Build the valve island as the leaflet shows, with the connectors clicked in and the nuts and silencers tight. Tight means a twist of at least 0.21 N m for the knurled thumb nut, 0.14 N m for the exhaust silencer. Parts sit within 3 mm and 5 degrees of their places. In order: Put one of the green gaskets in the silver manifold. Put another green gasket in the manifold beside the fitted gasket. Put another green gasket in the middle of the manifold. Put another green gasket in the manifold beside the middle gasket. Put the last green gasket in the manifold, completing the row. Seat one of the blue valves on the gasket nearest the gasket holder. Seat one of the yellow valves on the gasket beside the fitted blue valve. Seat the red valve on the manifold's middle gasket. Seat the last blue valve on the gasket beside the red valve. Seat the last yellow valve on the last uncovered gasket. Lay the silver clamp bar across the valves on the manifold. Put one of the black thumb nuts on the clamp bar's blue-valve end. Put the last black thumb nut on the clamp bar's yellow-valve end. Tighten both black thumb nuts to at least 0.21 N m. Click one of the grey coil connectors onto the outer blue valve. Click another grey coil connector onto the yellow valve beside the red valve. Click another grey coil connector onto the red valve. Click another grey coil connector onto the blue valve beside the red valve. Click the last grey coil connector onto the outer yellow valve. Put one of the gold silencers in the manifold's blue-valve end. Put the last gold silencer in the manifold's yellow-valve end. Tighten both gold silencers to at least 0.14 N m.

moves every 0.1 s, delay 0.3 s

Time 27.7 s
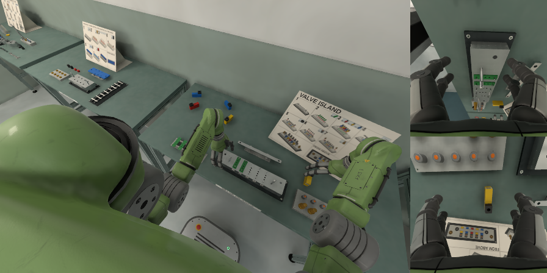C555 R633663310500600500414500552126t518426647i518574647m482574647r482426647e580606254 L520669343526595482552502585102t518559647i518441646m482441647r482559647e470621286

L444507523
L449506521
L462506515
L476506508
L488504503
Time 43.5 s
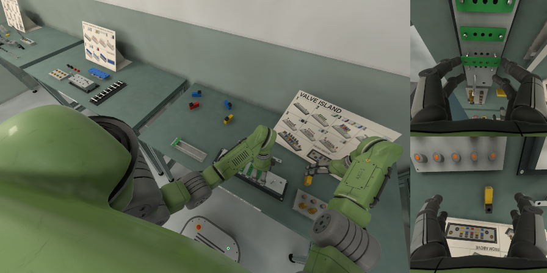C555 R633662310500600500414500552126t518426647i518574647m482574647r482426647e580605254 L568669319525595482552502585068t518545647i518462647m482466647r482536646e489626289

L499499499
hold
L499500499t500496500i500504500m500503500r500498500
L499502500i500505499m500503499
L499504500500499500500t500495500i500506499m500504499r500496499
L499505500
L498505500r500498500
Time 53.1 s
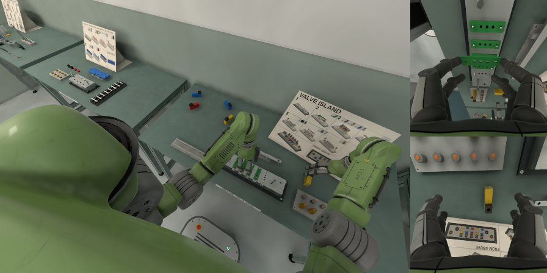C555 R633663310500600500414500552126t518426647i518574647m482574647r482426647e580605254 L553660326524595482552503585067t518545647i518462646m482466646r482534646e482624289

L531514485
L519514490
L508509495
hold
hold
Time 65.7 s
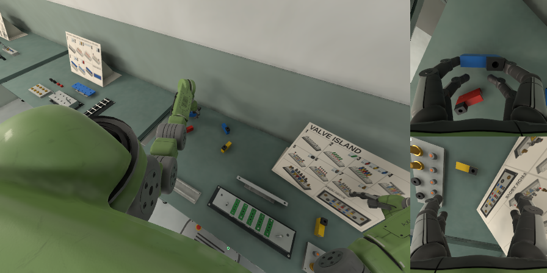C555 R639645270500600500523500597126t518426647i518574647m482574647r482426647e575605234 L477675418500598518600499505066t518544647i518462647m482474646r482527646e469609331

L524491444498489500500t500497500i500506499m500498500r500502500
L524492444498489500500
L524492444498488500500t500496500i500507499m500501500r500499500
L524493445498488500500t500492499i500509499m500504499r500496499
L524493444498489500500t500490499i500511498m500507498r500494498
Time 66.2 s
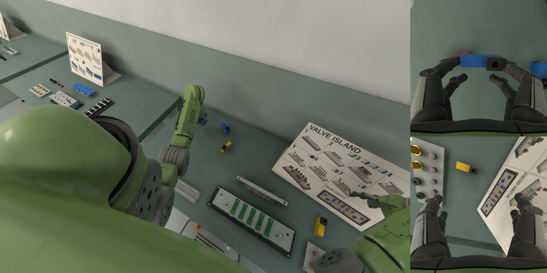C555 R639645271500600500523500597126t518426647i518574647m482574647r482426647e574605235 L487667394497598517598499522067t518544647i518462647m482470647r482530646e471618311

L524493444498489500500t500492500m500505499r500495499
L523493444498488500500t500494500i500509499m500501500r500499500
L524493444498488500500t500496500i500508499m500497501r500503501
L524493444499489500500i500507499m500496501r500504501
L523493445499489500500t500496500m500496501r500504501
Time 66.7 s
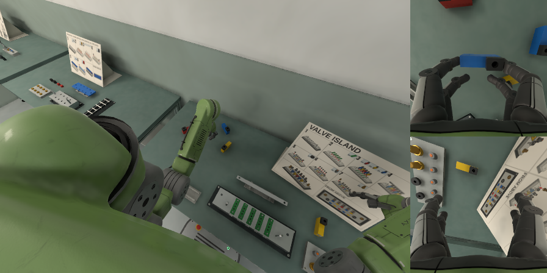C555 R639645271500600500523500597126t518426647i518574647m482574647r482426647e575605235 L500663366494599516591499541066t518543647i518462647m482475645r482525645e472622291

L523493444498488500500t500497500i500506500
L524493444499488500500m500498500
L524493444499489500500r500502500
L523493443499489500500t500496500i500507499m500500499r500500499
L523493444499488500500t500493499i500509498m500503499r500497499
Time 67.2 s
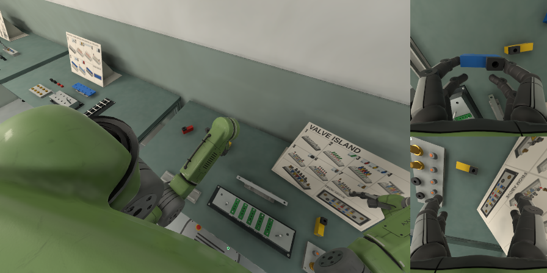C555 R639645271500600500523500597126t518426647i518574647m482574647r482426647e575605235 L512659338491599514581499559067t518544647i518462647m482471647r482530646e468622277

L523493444499488500500t500491499i500511498m500505499r500495499
L523493444499489500500i500512498m500505499r500495499
L523494444499489500500t500494500i500510499m500502500r500498500
L523497445499489500500t500495500i500509499m500499501r500501501
L520503451499490500500t500496500i500508499m500497501r500503501
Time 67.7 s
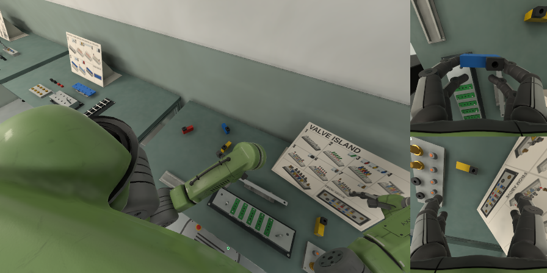C555 R639645271500600500523500597126t518426647i518574647m482574647r482426647e575605235 L525655309488599512567499574066t518543647i518462647m482473645r482527645e465619272

L516510460499492500500i500507500m500496501r500504501
L510520472499494500500t500496500
L505532485t500497500i500506499m500497500r500503500e503517499
L501531494i500506499
L500517498r500501500
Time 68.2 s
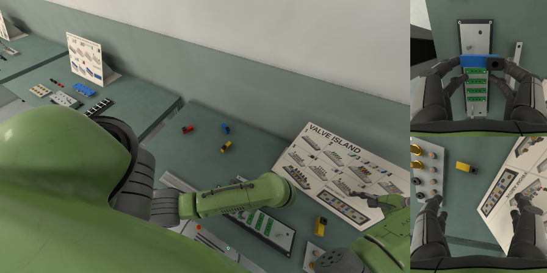C555 R639645271500600500523500597126t518426647i518574647m482574647r482426647e575605235 L535657285486598510554499584066t518544647i518461647m482472646r482529646e469613272

Lt500493500i500509499m500504500r500496500
Lt500490499i500513498m500508499r500492499
L498500500t500489499i500514498m500508498r500492498
L498502500500499500500t500493499i500511498m500502499r500498499
L498504499t500495500i500509499m500497501r500503501
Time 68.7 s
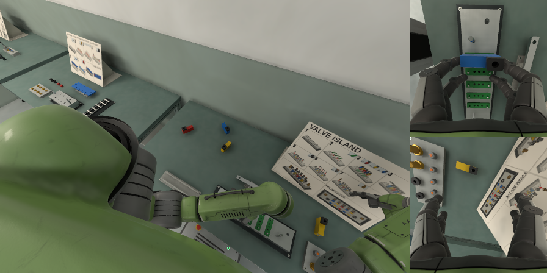C555 R639645271500600500523500597126t518426647i518574647m482574647r482426647e575605235 L536666282486599509553500585066t518544647i518462647m482471646r482529646e469619272

L498506499t500496500i500508499m500495501r500505501e499500500
L499507499i500507499m500495501r500505501e499499500
L499508500t500496499
L499507499t500497500i500506500r500503501
L499505499m500498500
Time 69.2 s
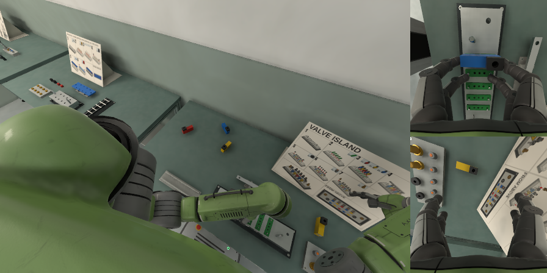C555 R639645271500600500523500597126t518426647i518574647m482574647r482426647e575605235 L536669282485598509552500585066t518544647i518462647m482473646r482527646e469620272

Lt500496500m500499500
L498501500t500495500m500501500
Lt500494500i500508499m500502500r500501500
Lm500503500r500499500
Lt500497500i500504500m500501500r500500499
L498500500t500501500i500500501m500498500r500501500
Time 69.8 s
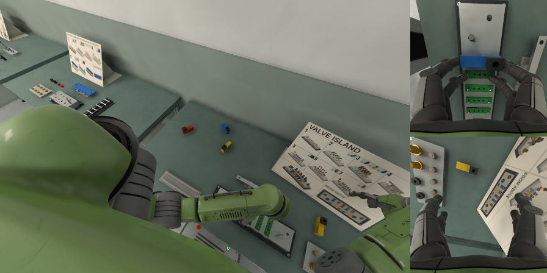C555 R639645271500600500523500597126t518426647i518574647m482574647r482426647e575605235 L536671282486599509552500585066t518544647i518462647m482470646r482529646e469621272

L498499500i500499500m500497500
L498499500t500502500i500499500m500496500r500503501
Lt500503500i500498499m500496500r500503500
Lt500503500i500497500m500496500r500504500
Lt500508500i500491500m500487501r500516501
Lt500512500i500487500m500479501r500530500
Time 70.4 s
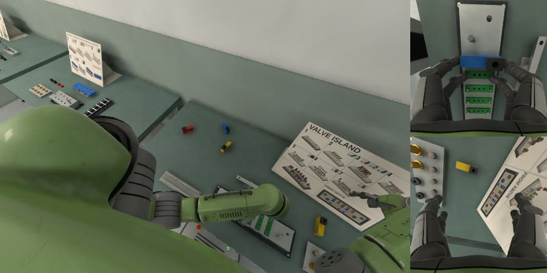C555 R639645271500600500523500597126t518426647i518574647m482574647r482426647e575605235 L536671282485599509552500585069t518546647i518460647m482470646r482529646e469621272

Lt500516500i500483499m500476500r500534499
L499499500t500510500r500519499
L498487503501496499500t500503500r500505500
L498471508501491499500t500498500
L496466521502480497500t500497500
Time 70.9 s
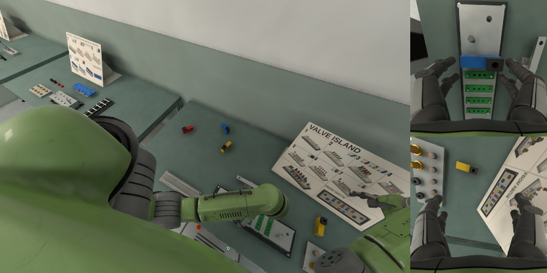C555 R639645271500600500523500597126t518426647i518574647m482574647r482426647e575605235 L536671282485599509552500585097t518560647i518447647m482449647r482555647e469621272

Re500501500 L494474535504467496500m500499500e500485503
L493485547505456495500r500499500e502495505
L493493555505448494500t500499500e506501507
L492500558505445493500e508504509
L492502559504444494500e509503511
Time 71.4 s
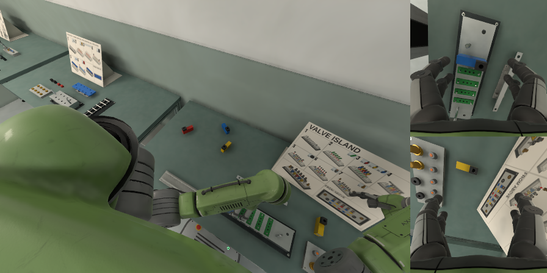C555 R639645271500600500523500597126t518426647i518574647m482574647r482426647e575606235 L535660291487599508526495596105t518561647i518440646m482441647r482561647e469615273

L491505559504444494500
L491508559504443494500
L492511559504443495500
L492512559503444495500
L492511560502444495500
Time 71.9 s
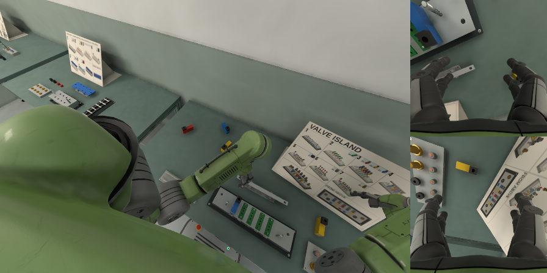C555 R639644271500600500523500597126t518426647i518574647m482574647r482426647e575605235 L531658320492600504435492575104t518560647i518440646m482440647r482560647e473616278

L491511559502444496500
L492511556501446496500e512501534
L493511552501449497500
L494511540501461497500
L496511526501474498500
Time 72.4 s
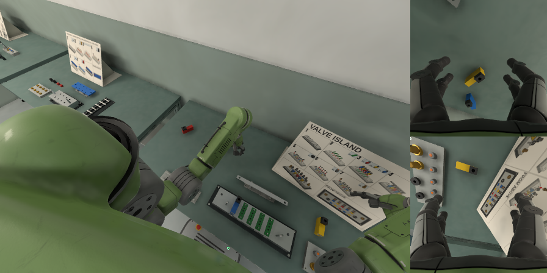C555 R639644271500600500523500597126t518426647i518574647m482574647r482426647e575605235 L528665351497600501401497484104t518560647i518440646m482440647r482560647e482624294

L498508513501486498500
L499503504501495499500
hold
hold
L501513499501500500500i500502500m500501500r500499500
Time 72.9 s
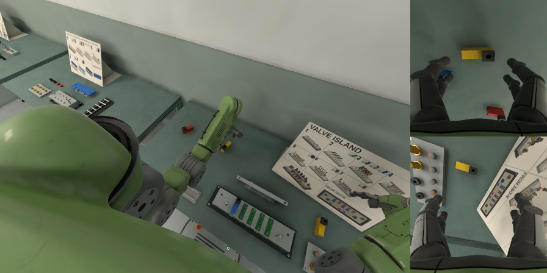C555 R639644270500600500523500597126t518426647i518574647m482574647r482426647e574605235 L525671369500600499429499430104t518560647i518440646m482440647r482560647e485624305

L503527498500499500500t500494500i500507500m500507500r500493500
L502527498500499500500t500489500i500513500m500512500r500488500
L500518499t500489499i500513500m500512500r500488500
L499508499i500513500m500512500r500488500
Lt500496500i500511500m500512500r500488500
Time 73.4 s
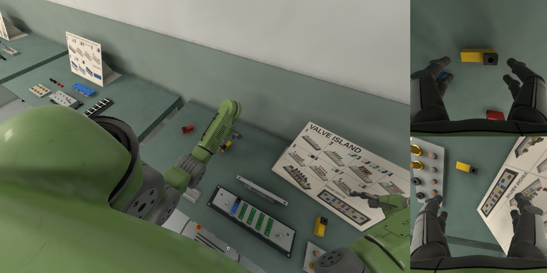C555 R639644271500600500523500597126t518426647i518574647m482574647r482426647e575605235 L526676369500600500430500429100t518558647i518442646m482442647r482558647e485626305

Lt500496500i500505500m500505500r500495500
Lt500493500i500504500m500505500r500495500
Lt500496500i500501500m500501500r500499500
Lt500499500i500509499m500509499r500491499
Lt500493499i500519497m500517497r500483497
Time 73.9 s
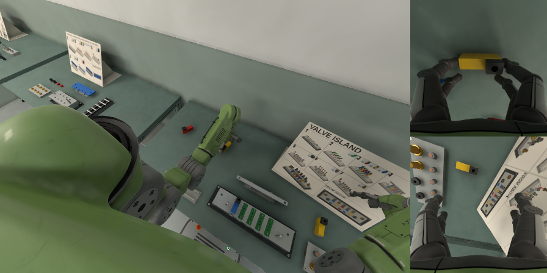C555 R639644271500600500523500597126t518426647i518574647m482574647r482426647e575605235 L527681368500600500430500429070t518546647i518460646m482459647r482541647e484628304

Lt500486499i500526495m500524495r500476495
L499499499t500484499
L499492498500501500500t500483498i500522496m500511498r500489498
L500485495500504500500t500487499i500517498m500499502r500501502
L502481486500513500500t500490499i500513498m500492503r500507503
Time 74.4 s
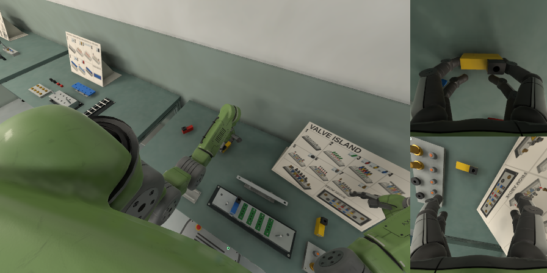C555 R639644271500600500523500597126t518426647i518574647m482574647r482426647e575605235 L526681368500600500430500429065t518545646i518464646m482476644r482524644e484628304

L504482474500523500500t500492500i500511499m500490503r500510503
L507481462500534500500t500494500i500509499m500491502r500509502
L508481453500542500500t500495500i500508499m500493501r500507501
L509482448499547501500t500496500i500507499m500495501r500506501
L510482446499549501500m500496501
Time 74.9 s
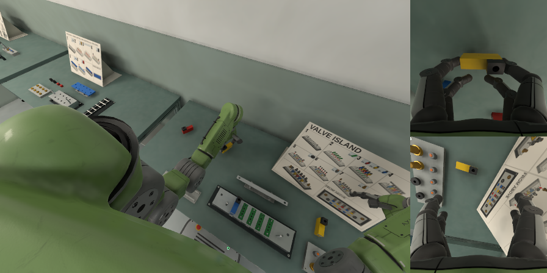C555 R639644270500600500523500597126t518426647i518574647m482574647r482426647e575605235 L527675363500600501418500442065t518544646i518463647m482478645r482521645e483627300

L510482447499549501500t500496500r500503501
L509482446499549500500m500498500r500502500
L509482446499549500500t500495499i500508499m500501499r500499499
L509483447499549501500t500494500i500509499m500502499r500498499
L509485447499549501500t500491499i500511498m500504499r500496499
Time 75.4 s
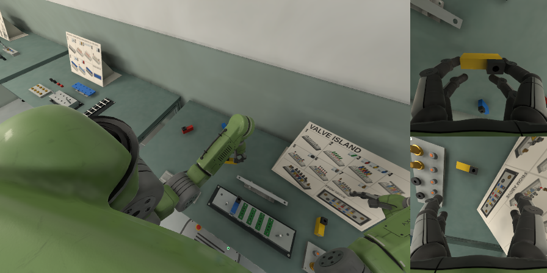C555 R639644271500600500523500597126t518426647i518574647m482574647r482426647e575605235 L532665338500600502402500520066t518545647i518463647m482471647r482529646e478625286

L509489446499549501500t500493500
L510494446499549501500i500510499m500501500r500499500
L510498446499549501500t500495500i500508499m500498501r500501501
L509499447499549500500t500495500i500507499m500497501r500503501e493491492
Re500500500 L508500448499548500500t500496500m500497501r500503501e494491494
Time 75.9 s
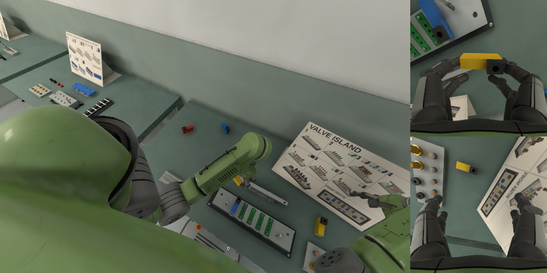C555 R639644271500600500523500597126t518426647i518574647m482574647r482426647e575605235 L537657311500600502452499588066t518544646i518463647m482473645r482527645e472618276

L507502455499541500500i500506499m500497500r500503500
L505508463499533500500
L504520476499522500500t500495500i500508499m500501500r500499500
L501530488499512500500t500491499i500512498m500505499r500495499
L499523496t500489499i500514498m500508498r500492498
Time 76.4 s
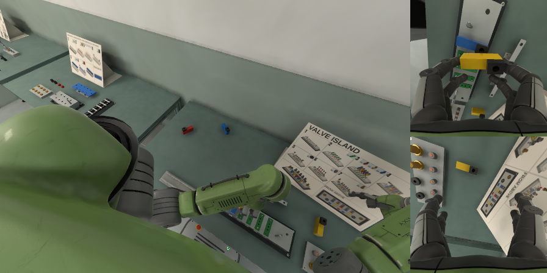C555 R639646271500600500523500597126t518426647i518574647m482574647r482426647e575607235 L542659285500600502533499594066t518545647i518463647m482470646r482530646e469616272

L499508499t500491500m500506499r500494499
Lt500493500i500511499m500501500r500499500
Lt500495500i500509499m500496501r500504501
Lt500495500i500508499m500495501r500505501
Lt500496500i500507499m500495501r500505501
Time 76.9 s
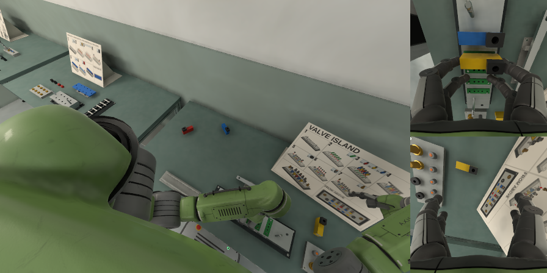C555 R639646271500600500523500597126t518426647i518574647m482574647r482426647e575607235 L544668278500600501553500585065t518544646i518463647m482476645r482524645e468620272

L498500500
Lm500497500r500503500
L498500500t500495500i500509499m500501500r500499500
Lt500493499i500510498m500503499r500497499
Lt500490499i500513498m500506499r500494499
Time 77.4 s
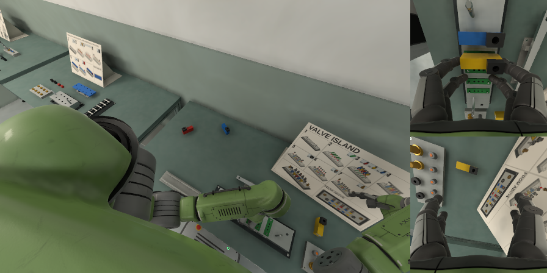C555 R639646271500600500523500597126t518426647i518574647m482574647r482426647e575607235 L544668278500600500552500585066t518545647i518463647m482471646r482529646e468620272

Lt500491499
Lt500493500i500511499m500501500r500499500
L500499498t500495500i500509499m500497501r500503501
L500500498t500496500i500508499m500496501r500504501
L500503498m500496501r500504501
L499506499t500496500i500507499m500497500r500503500
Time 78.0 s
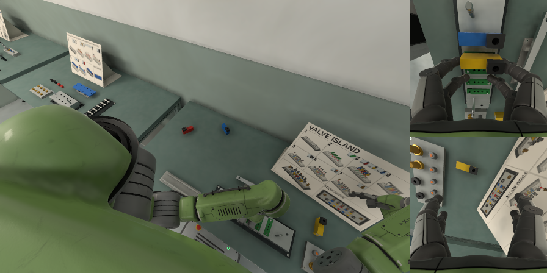C555 R639646271500600500523500597126t518426647i518574647m482574647r482426647e575607235 L544668278500600500552500585065t518544647i518463647m482475645r482525645e468620272

L499507500i500506499r500503500
L499507500i500507499r500501500
L499507500t500492499i500511498m500503499r500497499
L499506500t500491500i500513499m500506499r500494499
Lt500491499i500514498m500506499r500494499
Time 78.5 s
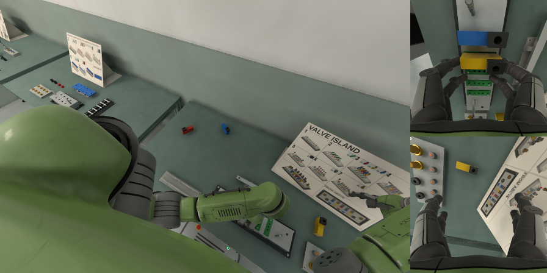C555 R639646271500600500523500597126t518426647i518574647m482574647r482426647e575607235 L544671277500600500552500585066t518545647i518462647m482470646r482530646e468621272

Lt500494500i500512499m500502500r500498500
Lt500495500i500511499m500498500r500502500
Lt500496500i500509499m500496501r500504501
Lt500498500i500505500m500499500r500501500
L499499499t500499500i500501500m500502500r500498500
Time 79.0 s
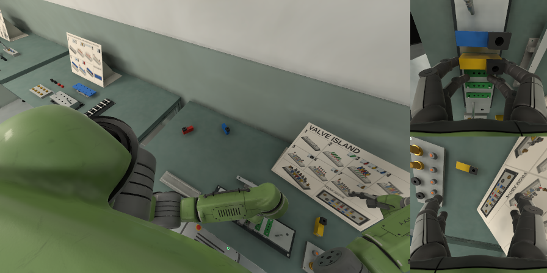C555 R639646271500600500523500597126t518426647i518574647m482574647r482426647e575607235 L544672278500600500552500585065t518543647i518462647m482475645r482525645e468622272

L499498499t500501500i500499500m500502500r500498500
Lt500501500i500498500m500499500r500501500
Lt500502500i500498500
Lt500503500i500497500m500497500r500503500
L498500500t500508500i500492500m500487500r500513500
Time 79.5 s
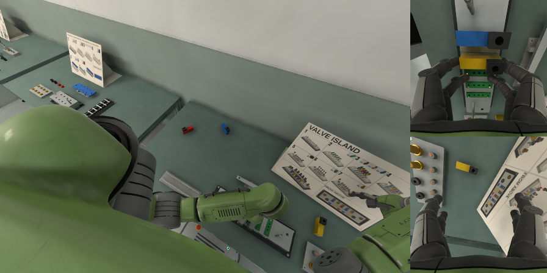C555 R639646271500600500523500597126t518426647i518574647m482574647r482426647e575607235 L544672277500600500552500585069t518545647i518461647m482474646r482526646e468622272

Lt500512500i500487500m500476501r500524501
Lt500516500i500484500m500473501r500527501
L499499500i500487500m500479500r500521500
L499493500500499500500t500505500
L498477501t500499500
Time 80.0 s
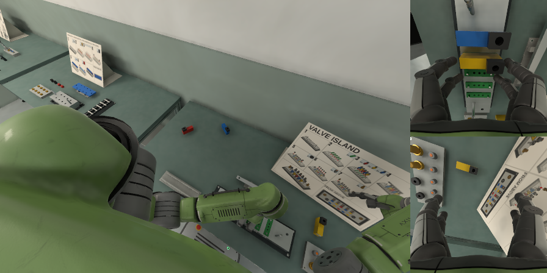C555 R639646271500600500523500597126t518426647i518574647m482574647r482426647e575607235 L544672278500600500552500585090t518556647i518450647m482456647r482544647e468622272

L495466505500496500500t500497500m500498500
L489470516500489500500t500497500
L481480529500482500500
L474488542500474500500
L468493550500468500500
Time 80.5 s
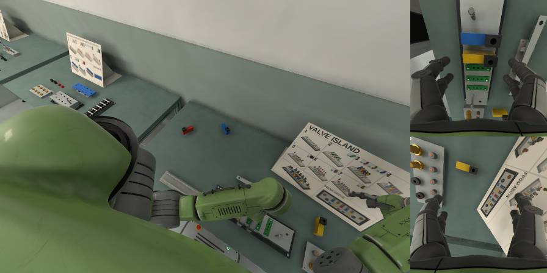C555 R639646271500600500523500597126t518426647i518574647m482574647r482426647e575607235 L543663279500600500549500587106t518561647i518440647m482440647r482559647e468619272

L466497555500465501500
L465500556501464501500
L465502556501464501500
L465504556501463501500e503502501
L465507556501463501500e507504506
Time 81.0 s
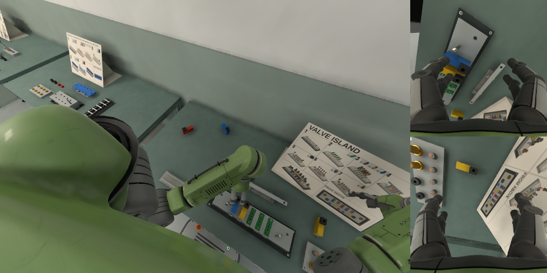C555 R639646271500600500523500597126t518426647i518574647m482574647r482426647e575607235 L529658303501600499499501600105t518560647i518440647m482440647r482559646e462617271

L464508556501464501500e510505511
L464508556501464501500
L465507557501464500500
L465508556501464500500
L465507556501464501500
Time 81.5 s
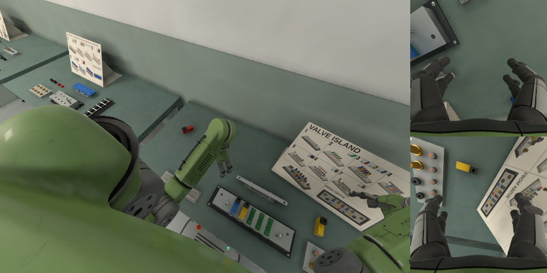C555 R639645271500600500523500597126t518426647i518574647m482574647r482426647e575606235 L511660332501600499439501579105t518560647i518440647m482440647r482559646e464618273

L465507556501464501500
L465507556501464501500
L464508556501464501500
L465507556502464501500
L465507556502464501500
